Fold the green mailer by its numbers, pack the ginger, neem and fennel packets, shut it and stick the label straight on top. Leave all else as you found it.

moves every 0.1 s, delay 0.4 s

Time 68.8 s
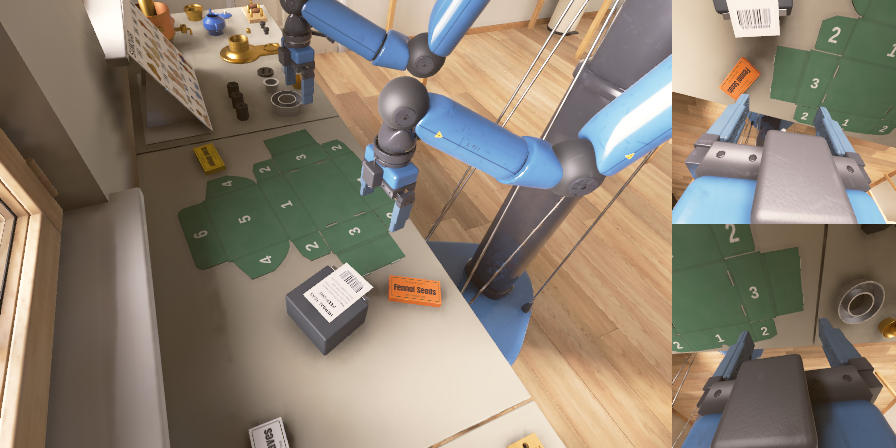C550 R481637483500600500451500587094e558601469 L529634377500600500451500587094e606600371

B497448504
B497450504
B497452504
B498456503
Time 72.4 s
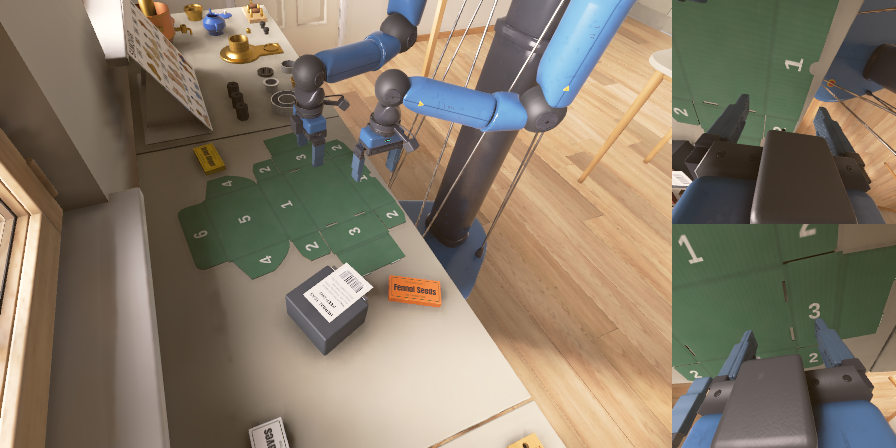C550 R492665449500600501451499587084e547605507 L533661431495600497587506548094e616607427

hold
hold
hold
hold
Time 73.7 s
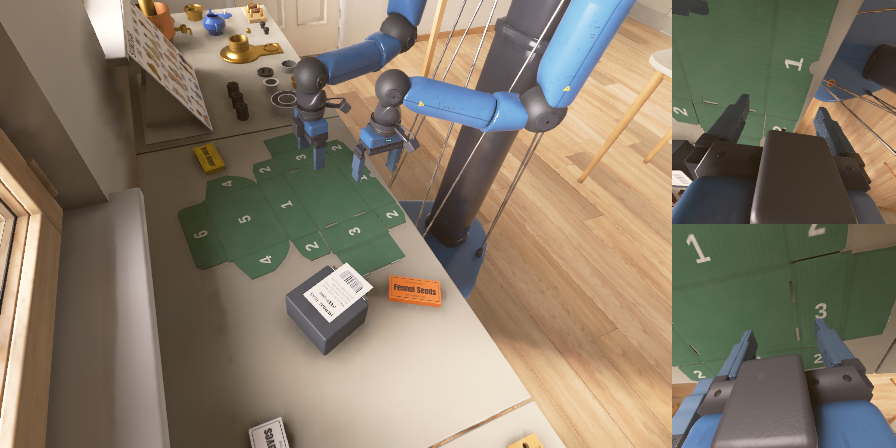C550 R492665448500600500451500587084e547605506 L533662431495600497587506548094e616607427

R500510500 L500503500
hold
R500509501
hold
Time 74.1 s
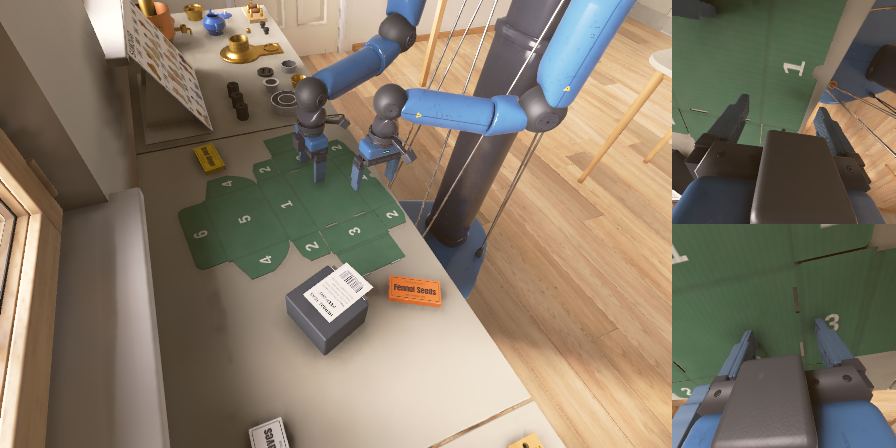C550 R493676448500600500451500587084e546605506 L533670431495600497587506548094e616607427

hold
hold
hold
hold
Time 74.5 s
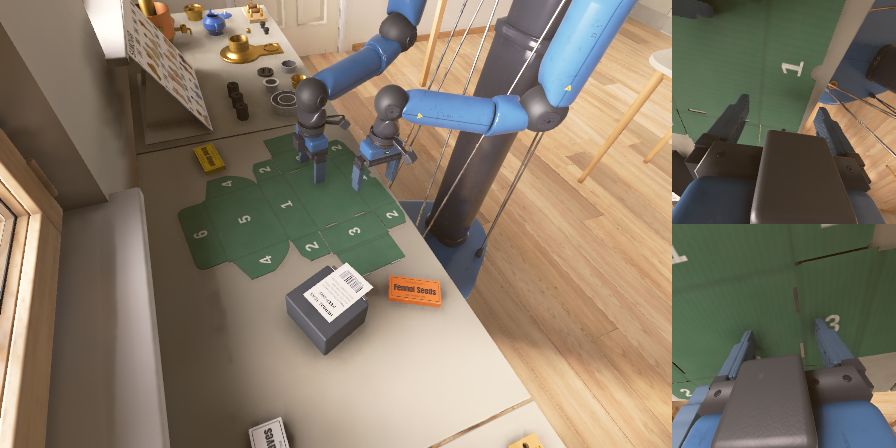C550 R493676448500600500451500587084e546605505 L534670431495600497587506548094e616607427

L498501499
hold
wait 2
L500508498501494500500
L501515496501490499500
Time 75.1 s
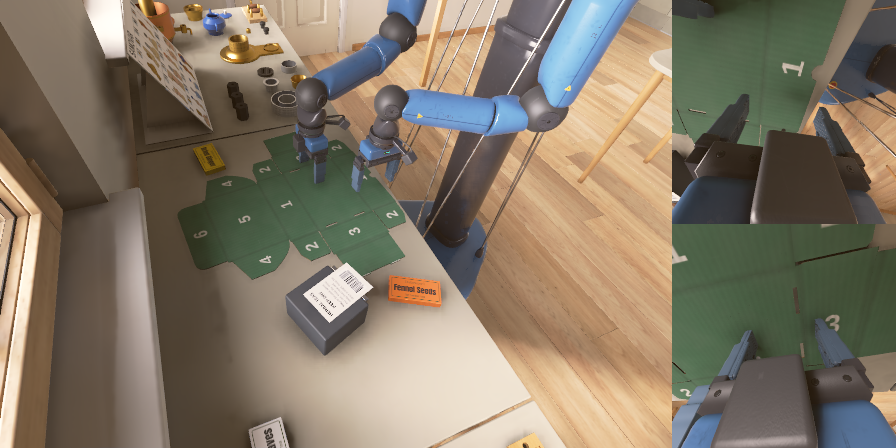C550 R493676448500600500451500587084e546605505 L534670431495600497587506548094e616607427

L500515496501493499500
L497511497
L495507497500499500500
L493503497
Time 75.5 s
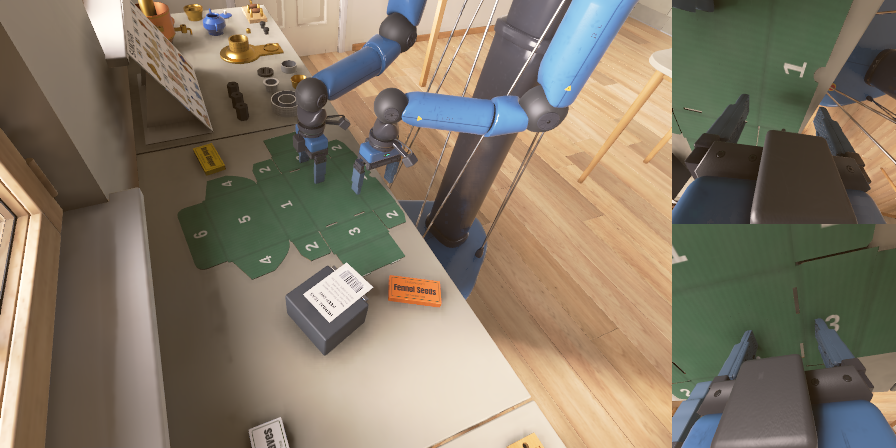C550 R493676448500600500451500587084e546605505 L534673430495600497584506553094e616607427

L491502496
L491502496
L493502496
L493501496500500502500
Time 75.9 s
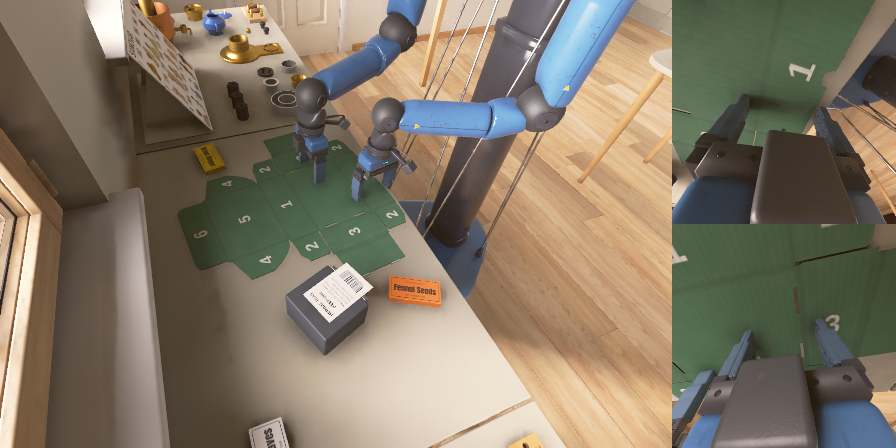C550 R493676448500600500451500587084e546605505 L534677429496600498582505557094e615607427

L493501497501500504500
L494500497504500506500
L494499498507500508500
L494499498508500509500
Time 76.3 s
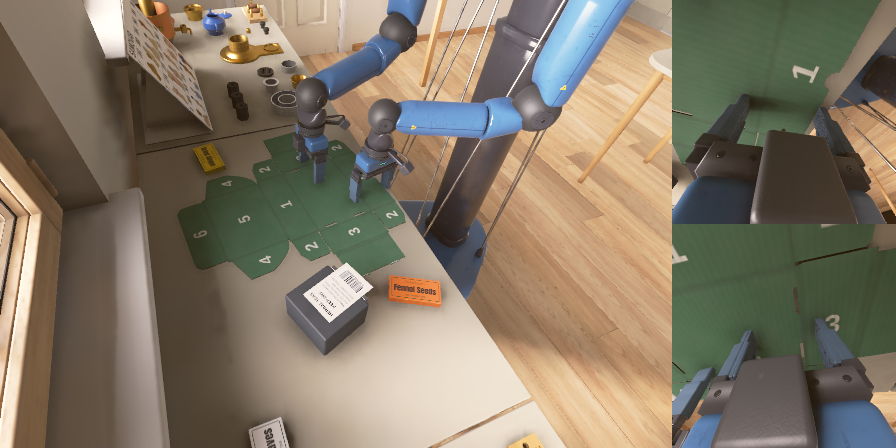C550 R493676448500600500452500588084e546605505 L533677429497600498582503557094e613607427

L494498499509501509500
L494498499508503509500
L493498500504506507500
L493498502500509505500
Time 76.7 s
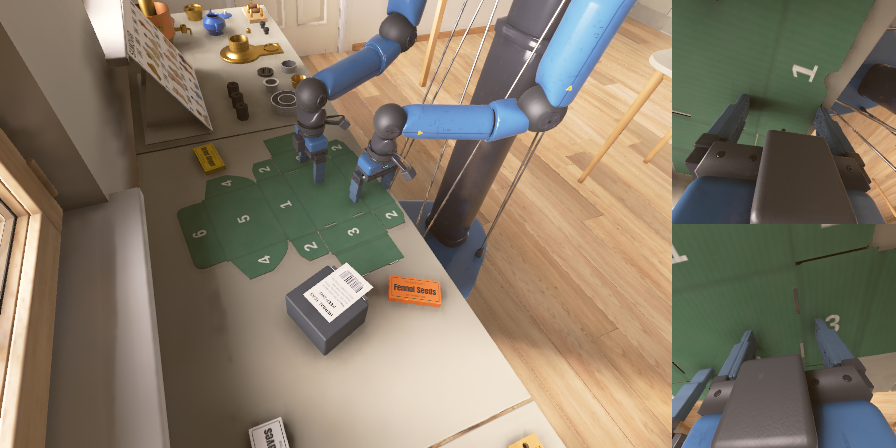C550 R493676448500600500452500588084e546605505 L532676429491599507582503557094e615607427

L493498503498511505500
L494497503496510505500
L495495501490505505500
L496492500485500505500
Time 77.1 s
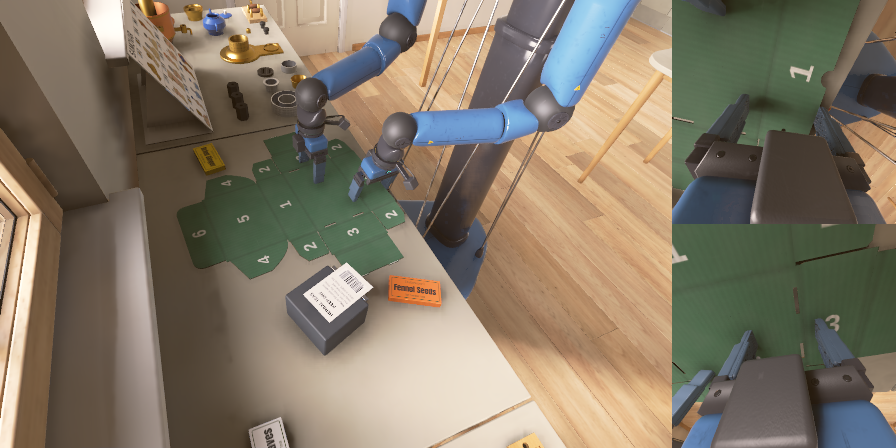C550 R492676448500600500452500588084e546605505 L532676429483597518586505551094e619607427

L496489498484497507500
L496486497485495510500
L496482497488494512500
L496481497491495512500
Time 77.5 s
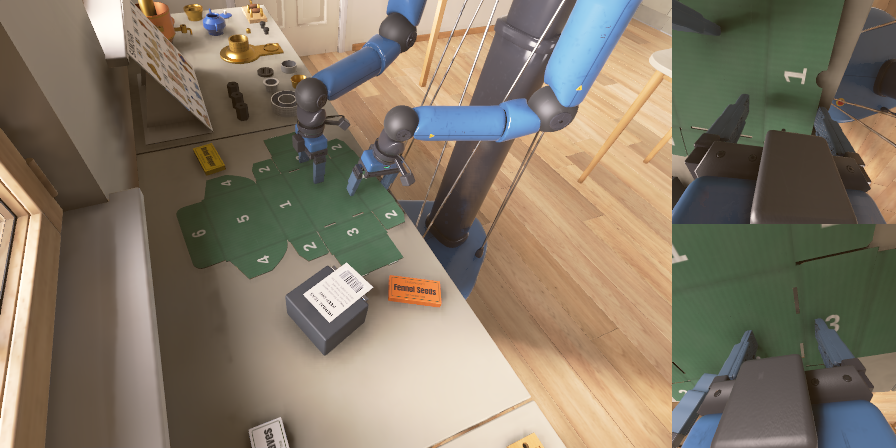C550 R492676447500600500452500588084e546605505 L531674430479597509590515540094e621607427

L496487498495497508500
hold
L497498499
hold
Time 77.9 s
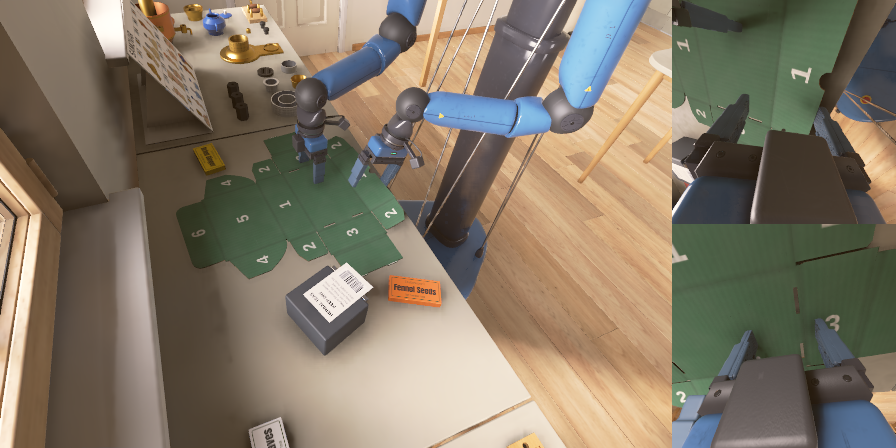C550 R492676447500600500453500588084e546605505 L530668429466593488583536542094e628606425

L497497499
L494492497499499503500
L491486496498498505500
L488485494499499503500
L485488493502500499500
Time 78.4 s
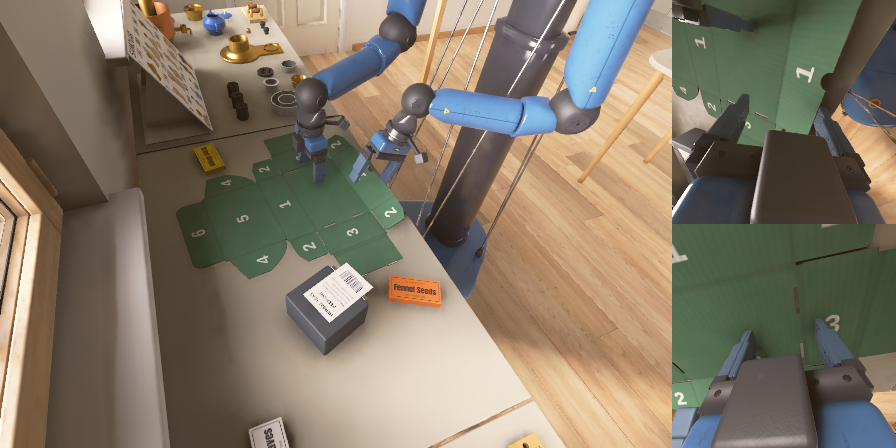C550 R492676447500600500453500588084e546605505 L530666429462591485581541542094e631606424

L481492491504500495500
L478495490505500493500
L478496489505500493500
L479497488504500495500
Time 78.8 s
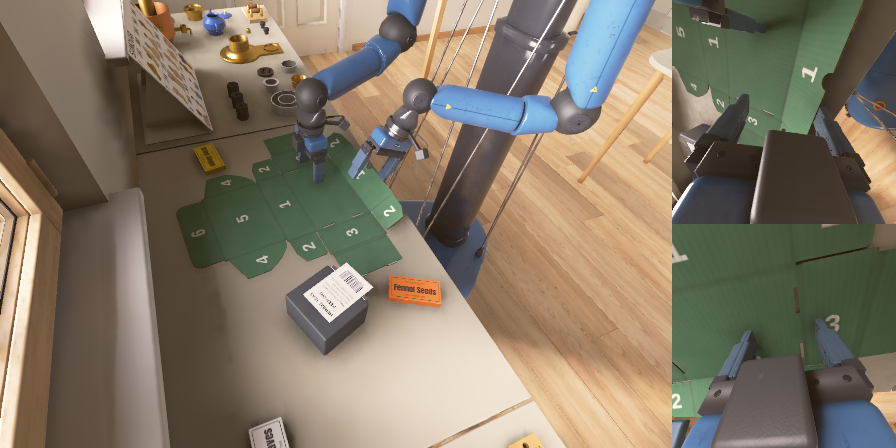C550 R492676447499600500453500588084e546605505 L528662428459590483579544543094e631606424

L482500488501500499500
L487503490499500502500
L491507493498500503500
L495510496499500501500
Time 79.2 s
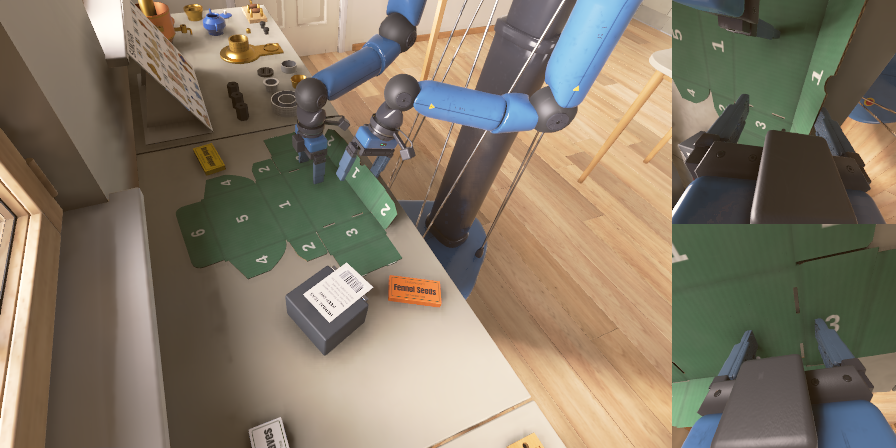C550 R492676447500600500453500588084e546605505 L521659424469594490583532545094e619607427

L497511498503500494500
L497511499506501488500
L497511499508501485500
L498512500508500485500
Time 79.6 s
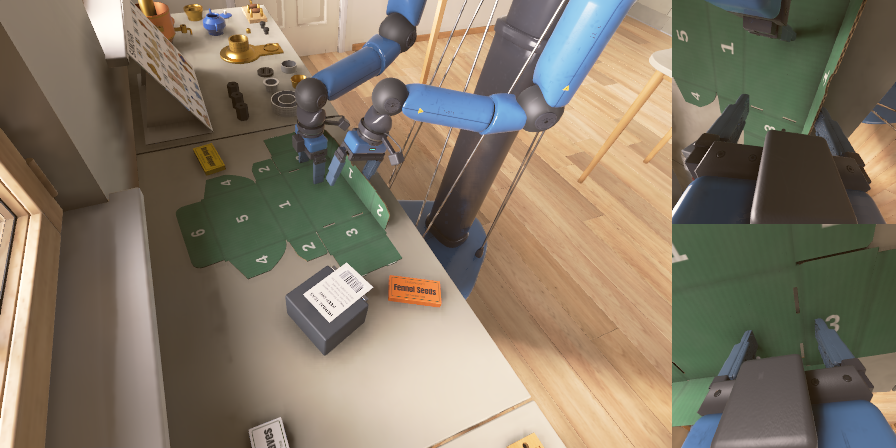C550 R492676447499600500453500588084e546605505 L516660421469595491583532545094e614607427

L500516501507500486500
L502520501506501488500
L501520500504500493500
L499519499
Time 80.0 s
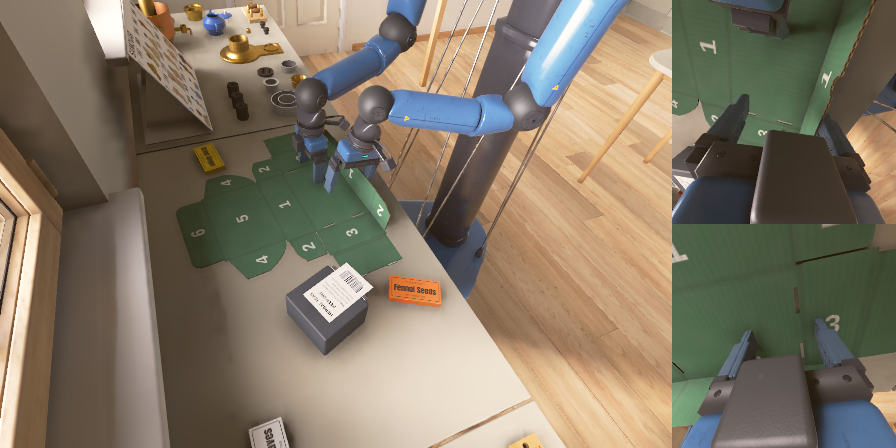C550 R492676447499600500453500588084e546605505 L516665421484599499587514546094e605606426

L499518499
L499515499
L499510500
hold
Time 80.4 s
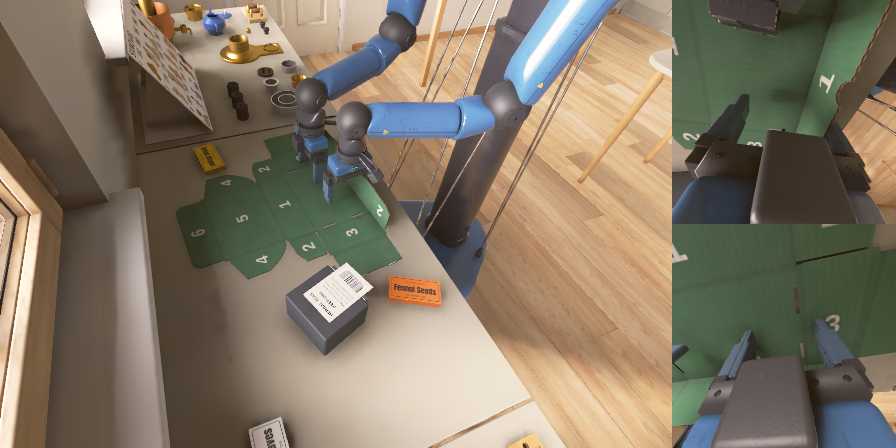C550 R492676447500600500453500588084e546605505 L517672421501600508588495547094e595605425

hold
hold
R501502501500500499466
R499494500
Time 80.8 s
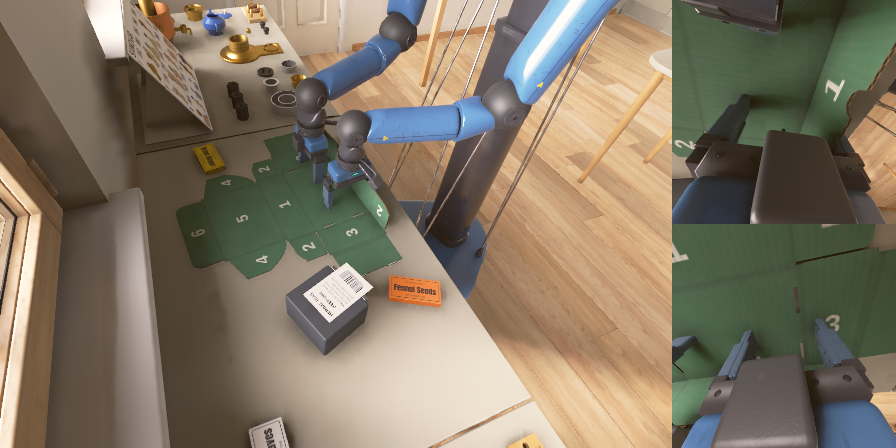C550 R492676447499600499453500588084e546605505 L517676421499600507588497547093e595605425

R492484500500501499500
R483479500
R470485502499500499500
R458494504498500498500
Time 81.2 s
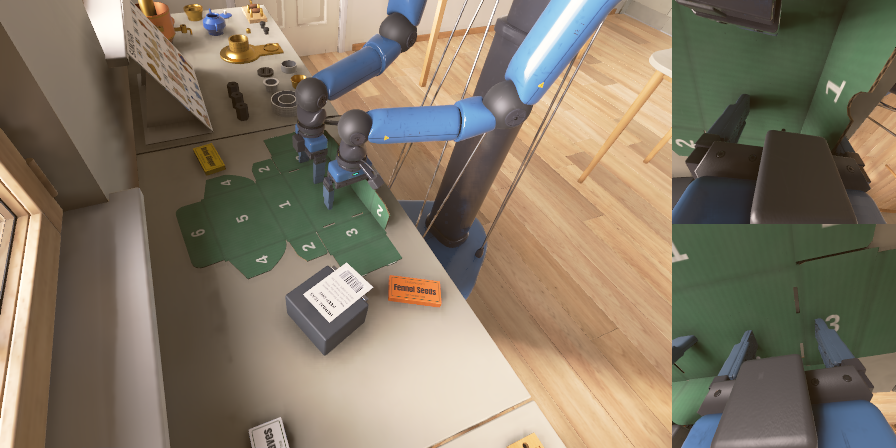C550 R493676448499600500453500588084e546605505 L517676421498600506588499547094e595605425

R451498504497500498500
R451499504497500499500
R451499504498500499500
R455499504498500499500
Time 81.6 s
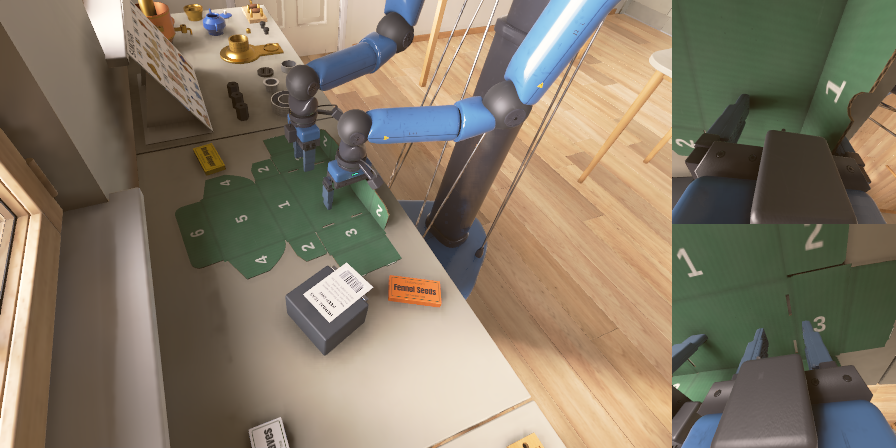C550 R486669448500600498453502588050e543604504 L516676421498600506588499547094e595605425

R472499502
hold
R498501499500500500500 L501508500
R499501499
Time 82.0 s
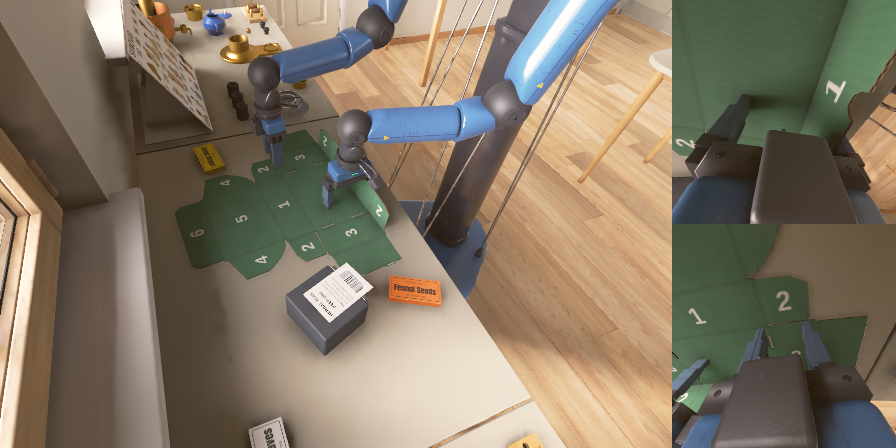C550 R465668451503600494453507588050e528599498 L516676421498600506588499547094e595605425

hold
hold
hold
hold
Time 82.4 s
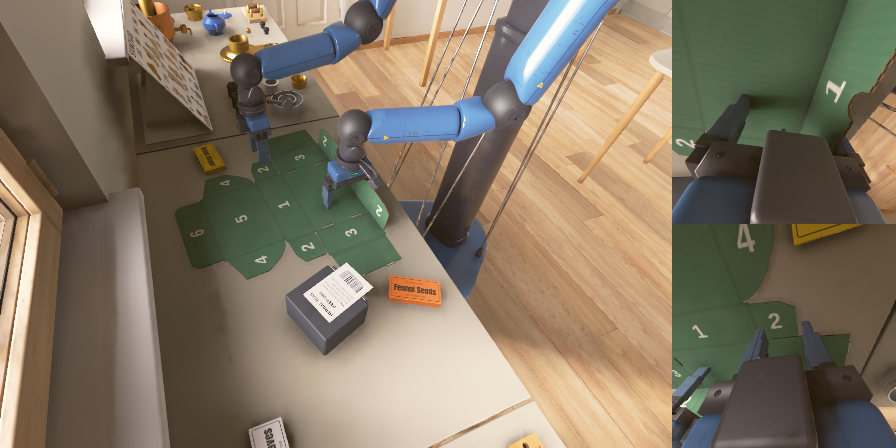C550 R458668451504600493453508588050e522596497 L516676421498600506588499547094e595605425

hold
R498502498
R498502497
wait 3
R497514500500494500500
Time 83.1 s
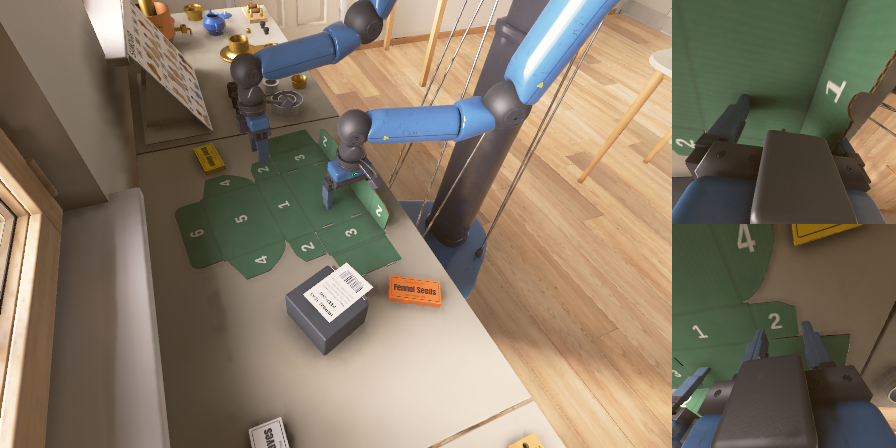C550 R458668451504600493453508588050e522596497 L516676421498600506588499547094e595605425

R495525499500489501500
R497523498
R499514497500498500500
R501507496
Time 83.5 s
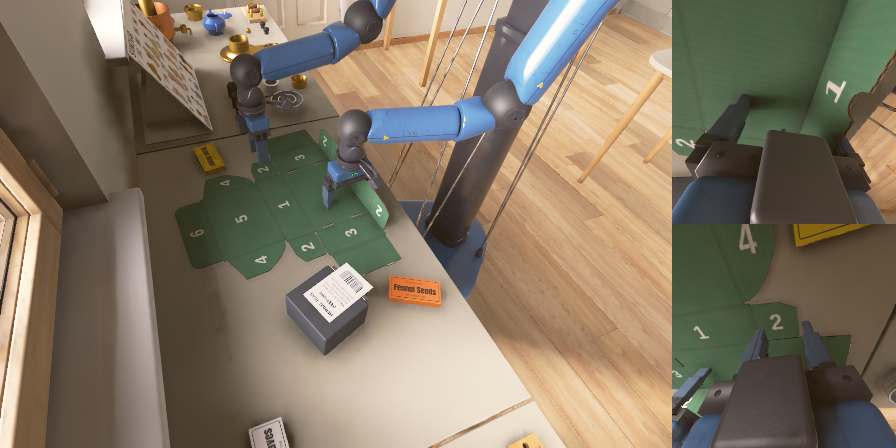C550 R457668451503600493452508588050e522596496 L516676421498600506588499547094e595605425

R502504494
R503504493
R503504492
R502504493
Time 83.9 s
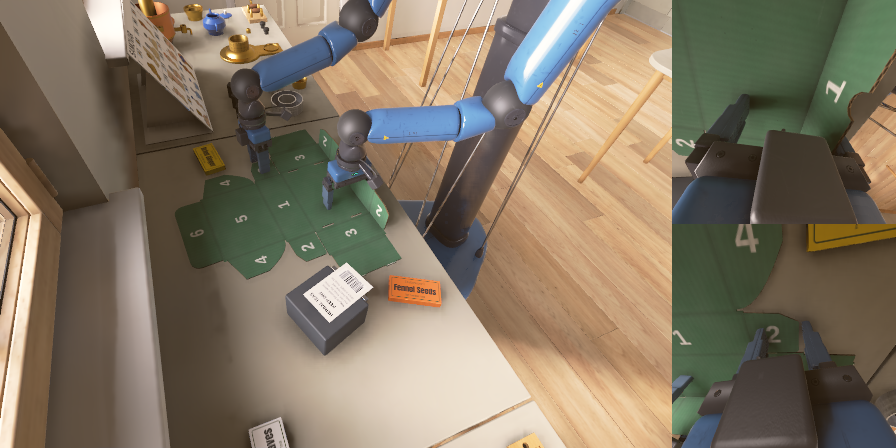C550 R457676450504600493445508583050e519594494 L516676421498600506588499547094e595605425

hold
R502503494496499501500
R502502494494500503500
R502502495491500505500
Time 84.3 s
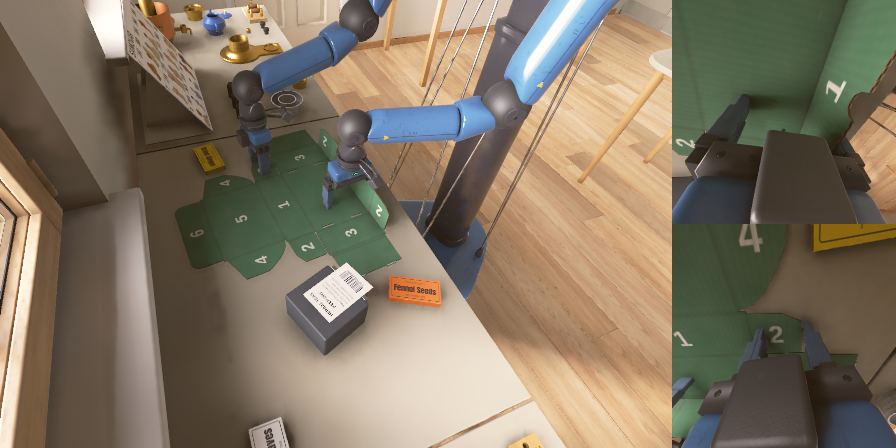C550 R457676449503600494445506583051e519594494 L516676421498600506588499547094e595605425

R502501495489501507500
R502501496489502508500
R502500496489503506500
R501501495492506502500
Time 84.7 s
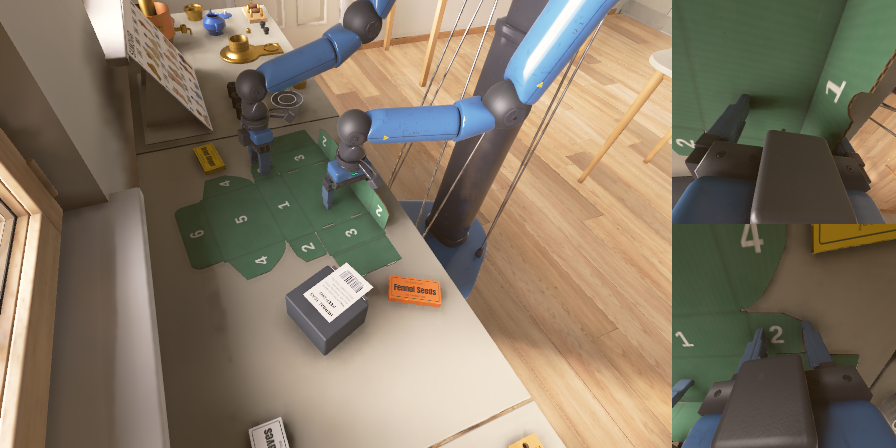C550 R457676449498600490445507583051e522595495 L516676421498600506588499548094e595605425

R500501495495509498500
R499501495496511496500
R499501496496511494500
R500500497495505489500
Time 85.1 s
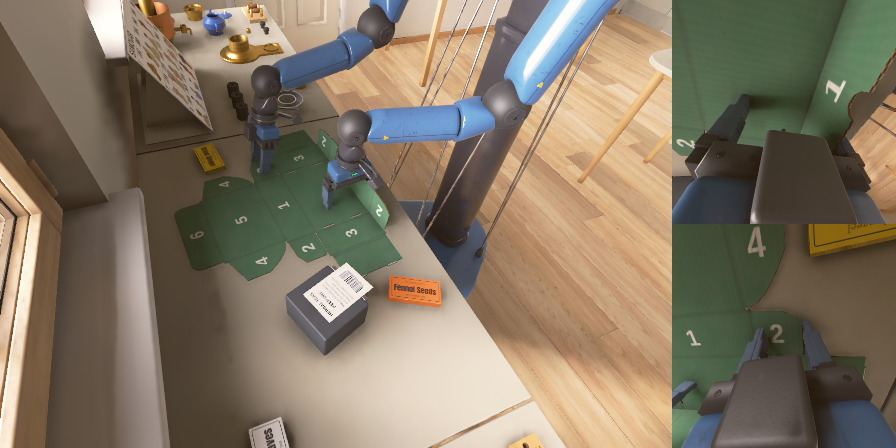C550 R457675448485596477447512584050e531601502 L516676421498600506588499548094e595605425

R502497497494500484500
R504493496491495483500
R505490495488492484500
R505487494485492486500
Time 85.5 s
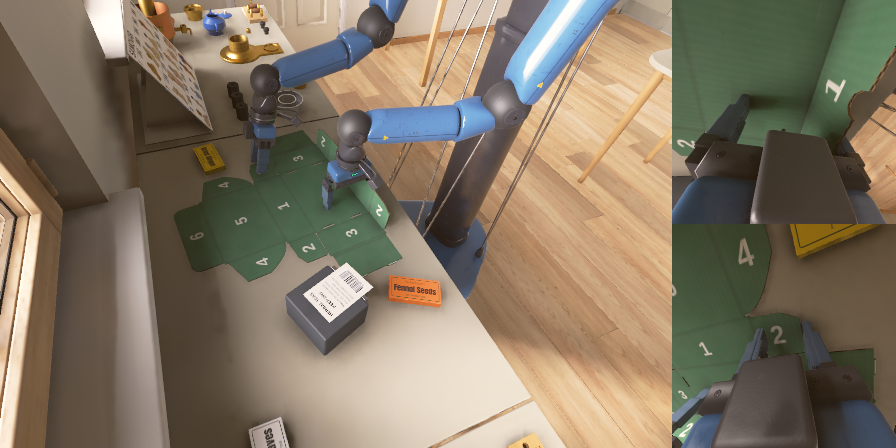C550 R456675448487596475461518590051e531601502 L516676421498600506588499548094e595605425

R506484493483494488500
R507485490482497490500
R507489489484500491500
R499498496487502495500
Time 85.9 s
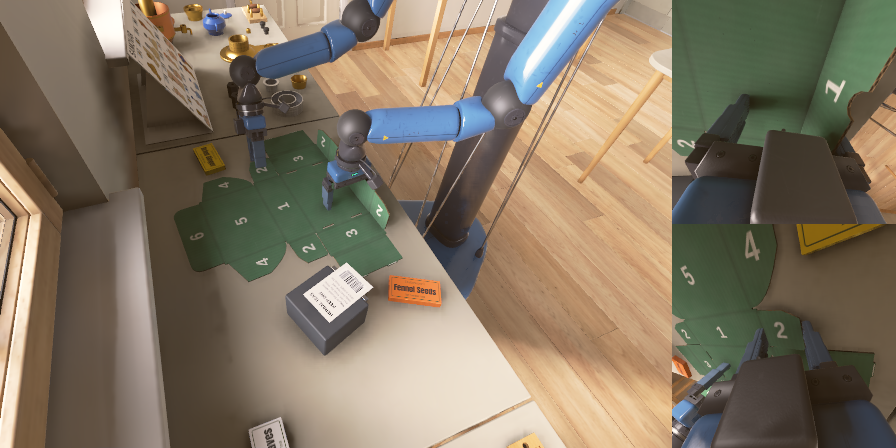C550 R456671448511592462460539583051e521597502 L516676421498600505588499548094e595605425

R492506502490503499500
R493506503495503500500
hold
hold
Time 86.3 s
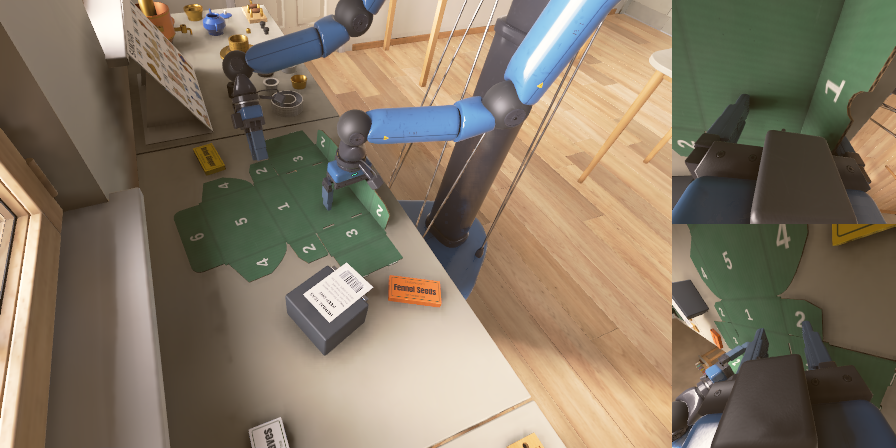C550 R459665445524578442463562569050e516595504 L516676421498600506588499548094e595605425

hold
hold
R498503501511498504500
R498505503523497508500 L502509502
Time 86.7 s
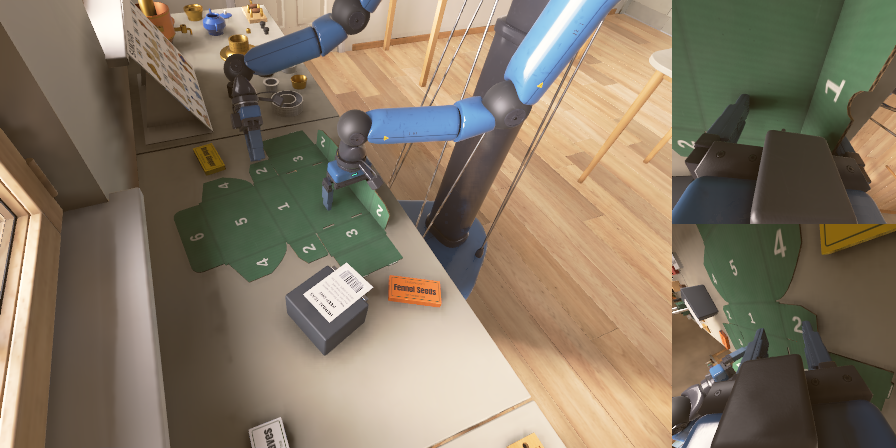C550 R457667446522574436466567566050e515594505 L516676421498600506588499548094e595605425

R497504503527497510500 L502510502
R496503503527497510500
R496502504527497510500
R496502504525497510500 L501510502
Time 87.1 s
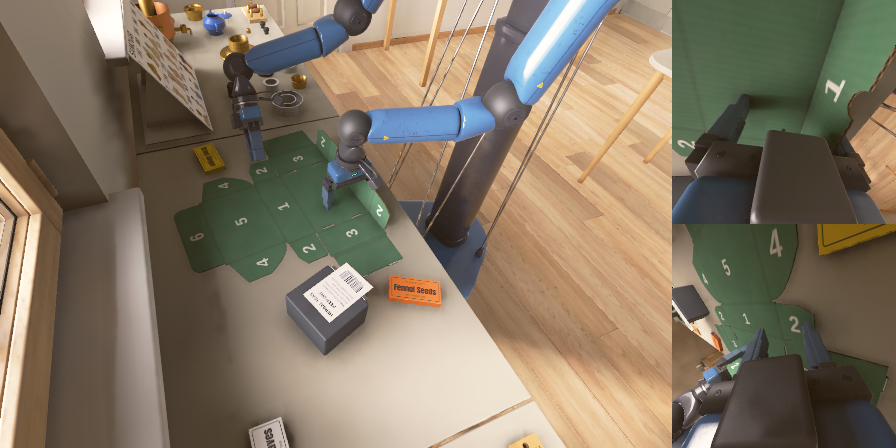C550 R457667446520582446462557572050e516595505 L516676421498600506588499548094e595605425

R496501502516498506500
hold
hold
hold
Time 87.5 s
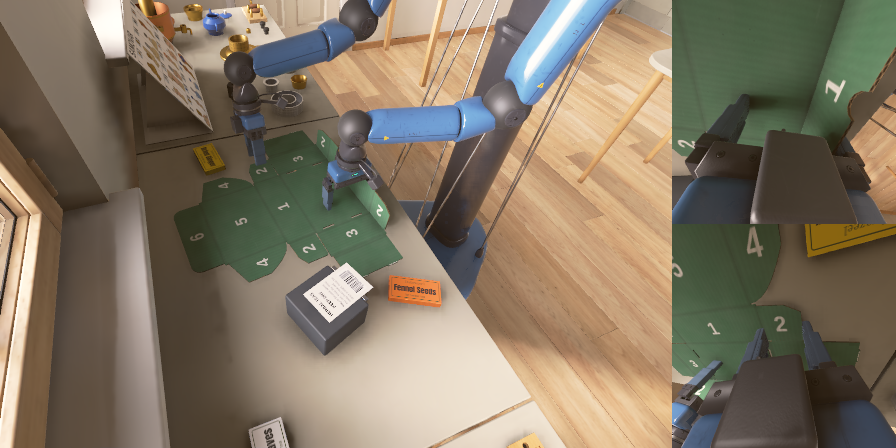C550 R456668448507598484452518586050e519595497 L516676421498600505588500548094e595605425

hold
hold
hold
hold
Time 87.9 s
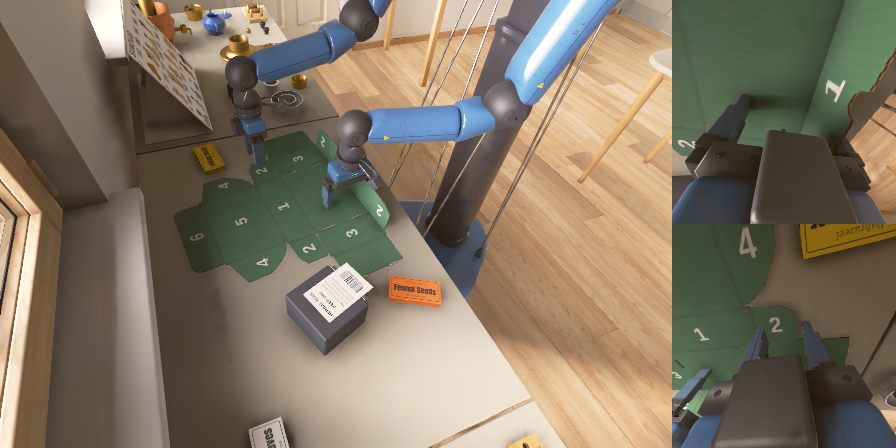C550 R455668449504600493451508587050e519594494 L516676421498600505588500548094e595605425

R499502500
hold
R498502500
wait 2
R498514499500495500500
R499524500500490501500
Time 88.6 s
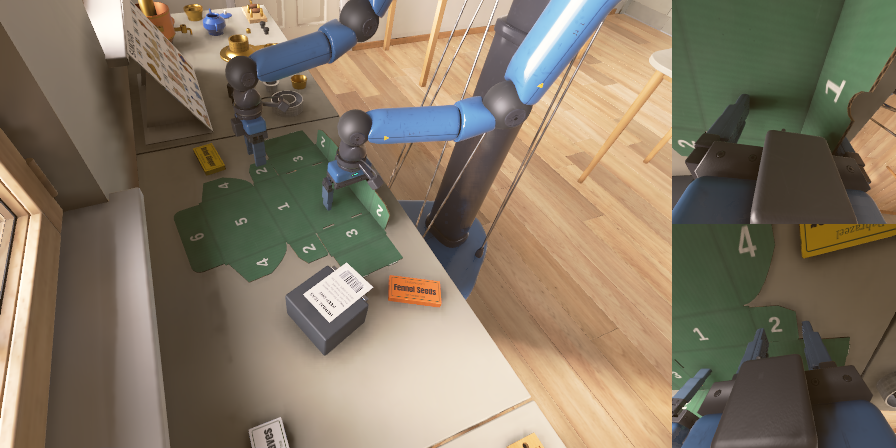C550 R456668449504600493451508587050e519594494 L516676421498600505588500548094e595605425

R500522499500492500500
R499514497500497500500
R500508496
R501504495
R502504494
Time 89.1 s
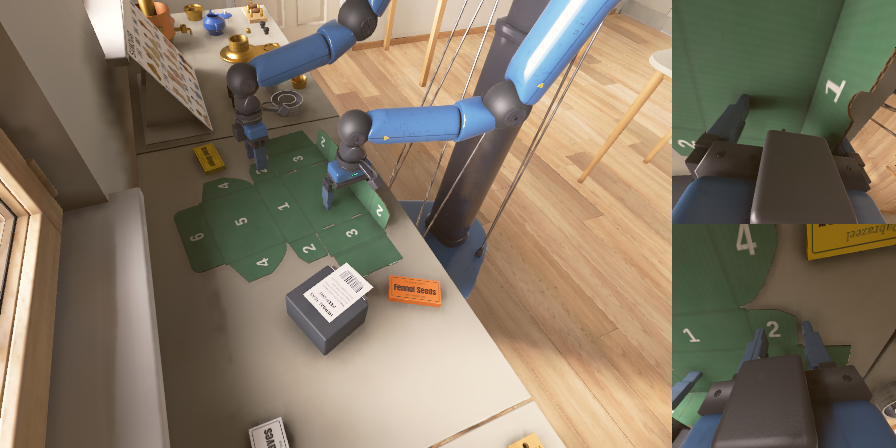C550 R456673449504600493444508583050e518593494 L516676421498600505588500548094e595605425

R503504493
R502504494
R501504495498500499500
R501504495496500501500
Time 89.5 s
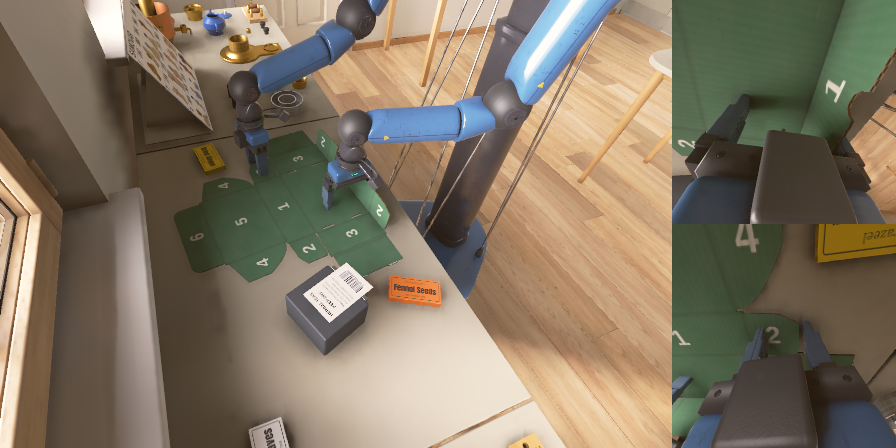C550 R456676448503600494442507581050e517592492 L516676421497600505588500548094e595605425

R501503495494501503500
R501502495491501505500
R501501496489501507500 L501510502504502496500
R502501495489502508500
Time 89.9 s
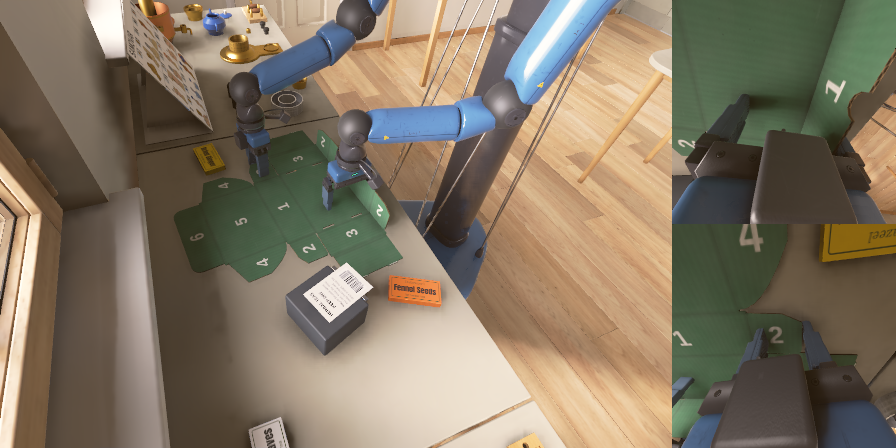C550 R456676447503600494442506581051e517592492 L516676421497600505588500548094e595605425

R502501495489504507500 L502510502
R501501494492507502500
R500502493495509497500
R499502494496510495500
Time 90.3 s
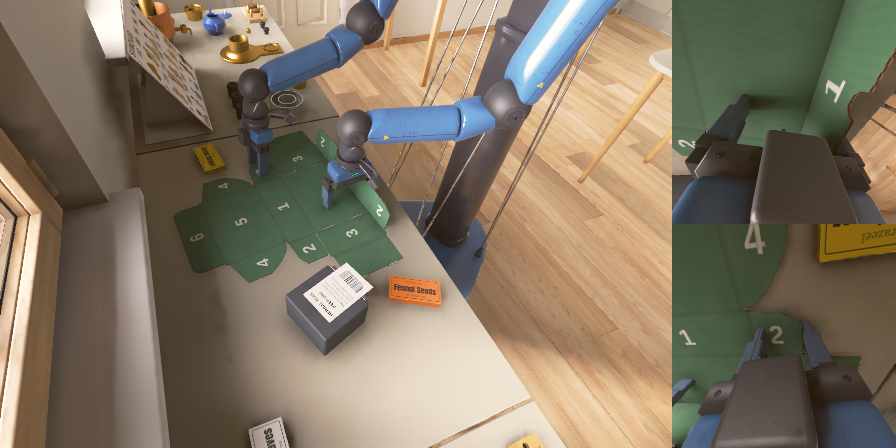C550 R456676447493599485443509582051e525597497 L516676421498600505588500548094e595605425

R499501495496510494500
R501499495495505489500
R502496495493500484500
R504494495490495482500
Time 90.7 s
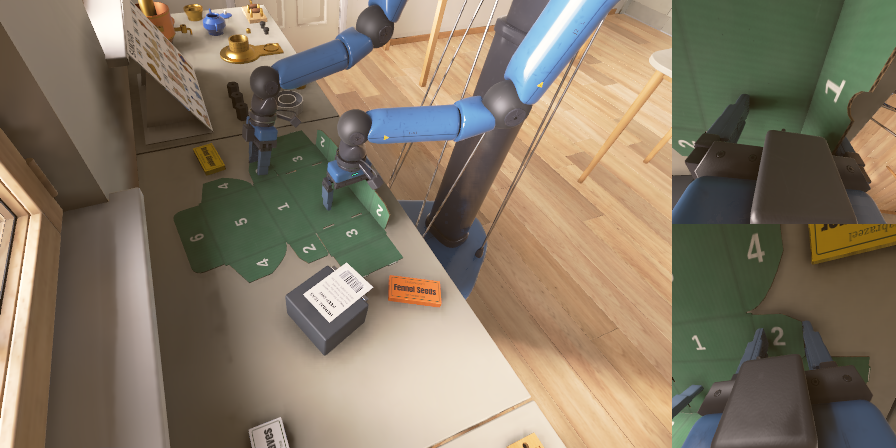C550 R456675446485596476450514586051e530600501 L516676421498600505588500548094e595605425

R505491495488492483500
R505488494486492486500
R504485493484494489500
R503484493484497490500
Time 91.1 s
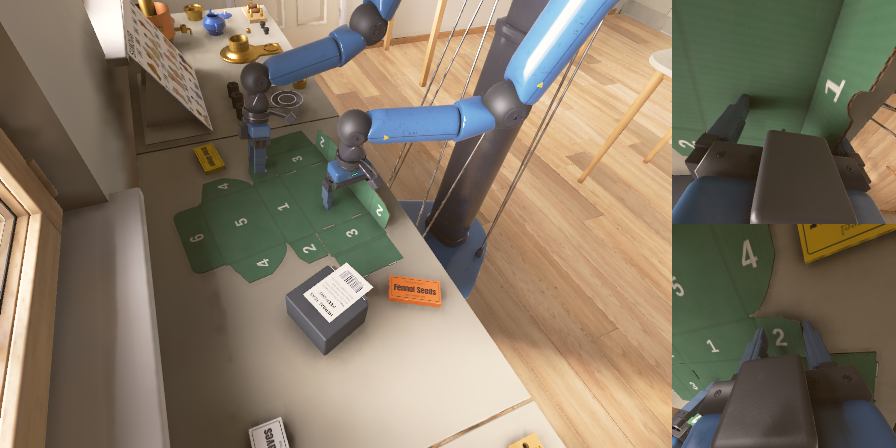C550 R455674446497596471460525588051e525598500 L516676421498600505588500548094e595605425

R503486493486499492500
R501492495492500495500
hold
hold
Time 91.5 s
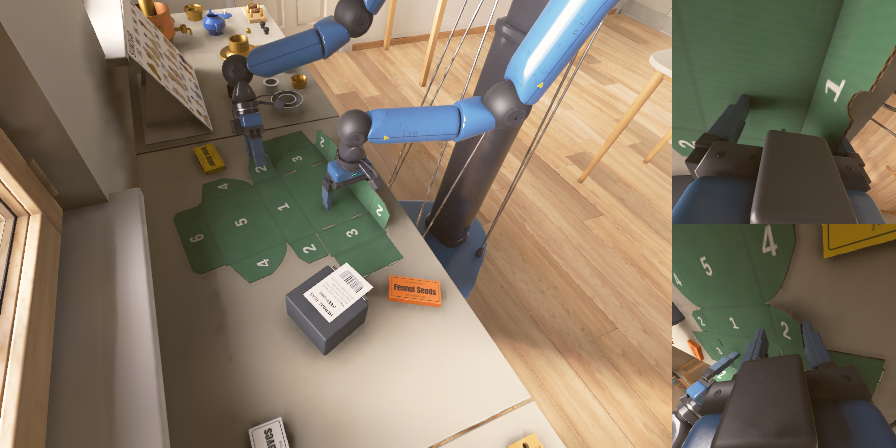C550 R457668444520586453458550576050e516594501 L516676421498600505588500548094e595605425

hold
R496504500498501500460
R494506501496502500460
R493507502496502500460
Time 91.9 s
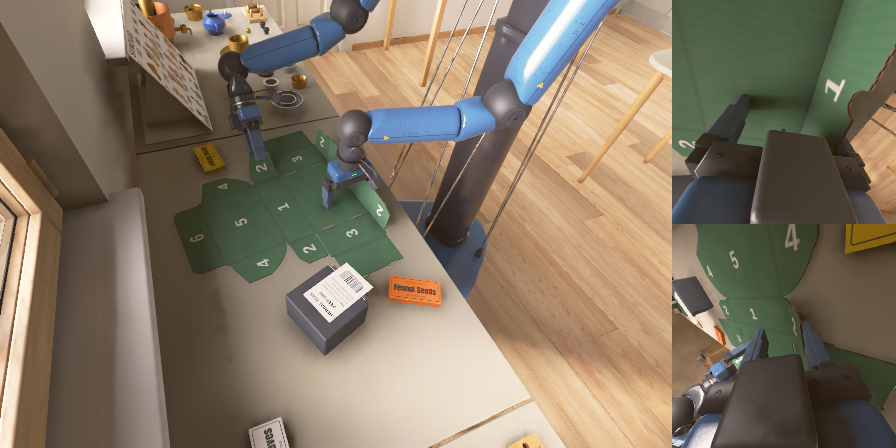C550 R458664443526578443462563568050e513593502 L516676421498600505588500548094e595605425

R493507502496501501500
R495505501498501501465
hold
hold
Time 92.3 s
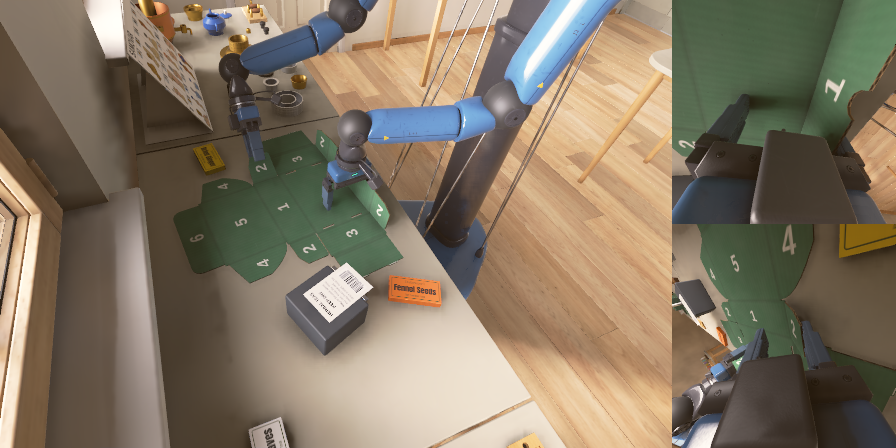C550 R457666443525575439463565566050e512592503 L516676421498600505588500548094e595605425

hold
hold
hold
R499501499500500499497
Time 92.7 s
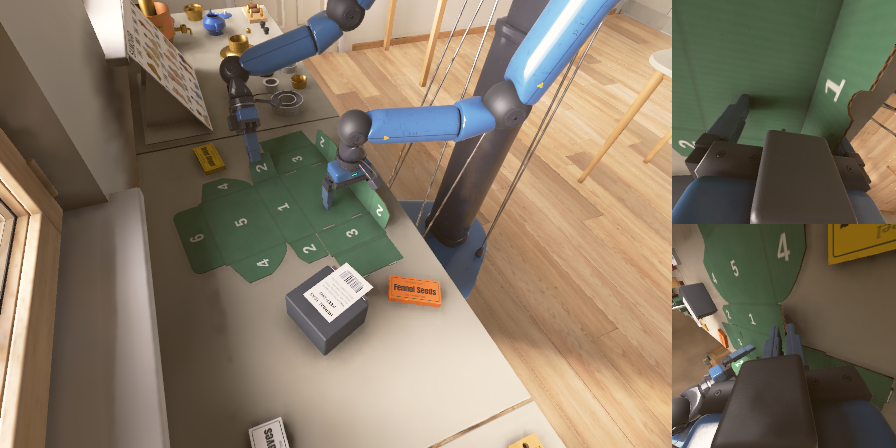C550 R456667444523574437463567565009e511592504 L516676421498600505588500548094e595605425

hold
R498501499500500500497
hold
R499501499499499501500
R500499500498498503507
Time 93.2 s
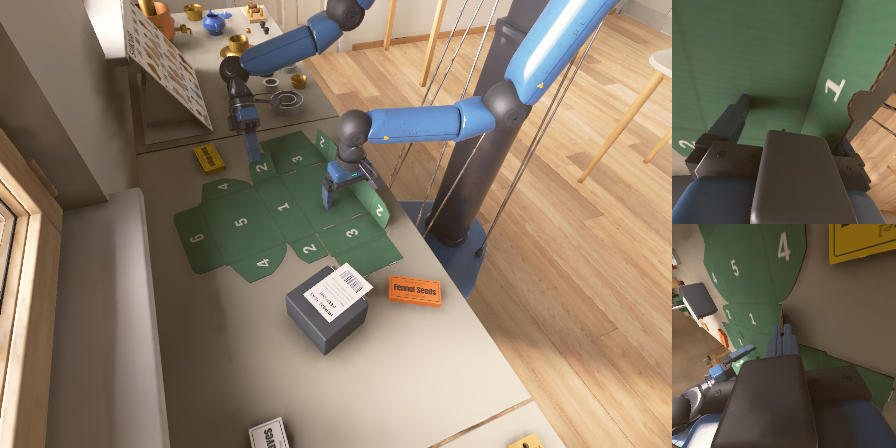C550 R456667444524574437463567565003e511592503 L516676421498600505588500548094e595605425

R502497501497496505500
R505496503497493507500
R509494505496489510500
R511494507496488512500
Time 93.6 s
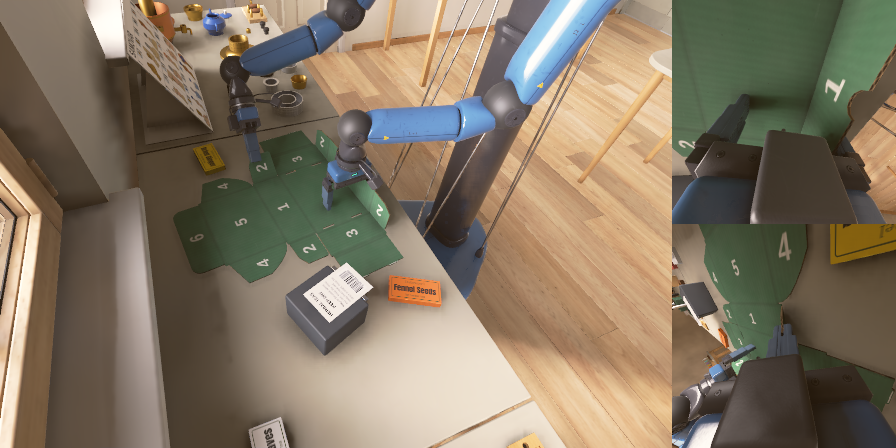C550 R456667444523574436462567564002e511592504 L516676421498600505588500548094e595605425

R512495508496488514500
R514497508496488516500
R514499508498488517500
R515501509499489517507
